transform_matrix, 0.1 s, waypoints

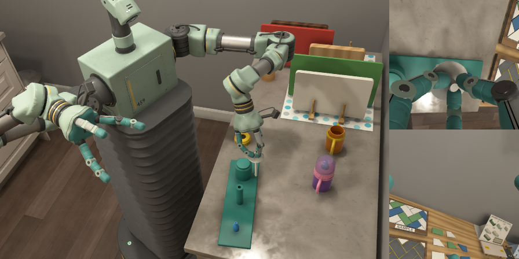R 439 -345 597, 98 16 -14, 18 -98 12, 142, tips 0 -82 147, 71 41 147, -71 41 147. L 498 86 232, 42 -16 -89, 86 -25 45, 9, tips 0 11 147, 12 -7 146, -10 -6 146. Base. Camera 1033 -629 1259, -53 46 -71, 72 69 -9
right matrix: 0.117 0.181 0.976 0.439 0.144 -0.976 0.164 -0.345 0.983 0.122 -0.141 0.597; gripper: 0.142; thumb: 0.000 -0.082 0.147; index: 0.071 0.041 0.147; middle: -0.071 0.041 0.147
left matrix: 0.297 0.857 0.422 0.498 0.954 -0.251 -0.162 0.086 -0.033 0.451 -0.892 0.232; gripper: 0.009; thumb: 0.000 0.011 0.147; index: 0.012 -0.007 0.146; middle: -0.010 -0.006 0.146
base: 0.000 0.000 0.000

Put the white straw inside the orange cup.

right matrix: 0.117 0.181 0.977 0.439 0.145 -0.976 0.163 -0.345 0.982 0.123 -0.140 0.597
left matrix: 0.103 0.881 0.461 0.523 0.995 -0.094 -0.042 0.186 0.006 0.463 -0.886 0.236; gripper: 0.000; thumb: 0.000 0.005 0.143; index: 0.004 -0.002 0.143; middle: -0.004 -0.002 0.142
base: 0.000 0.000 -0.001
